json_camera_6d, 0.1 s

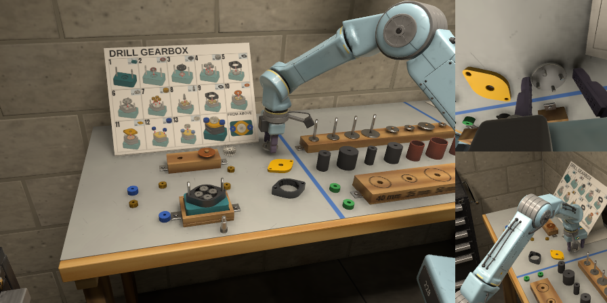R 128 -11 988, -2 87 50, -16 -50 85, 57. Base. Camera 506, 1 -87 -50
{"arm": {"position": [0.128, -0.011, 0.988], "rotation": [-0.987, 0.065, -0.144, -0.157, -0.495, 0.854], "gripper": 0.057}, "base": [0.000, 0.000, 0.000]}

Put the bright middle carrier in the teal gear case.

{"arm": {"position": [0.128, -0.011, 0.989], "rotation": [-0.987, 0.065, -0.145, -0.158, -0.496, 0.854], "gripper": 0.017}, "base": [0.000, 0.000, 0.000]}
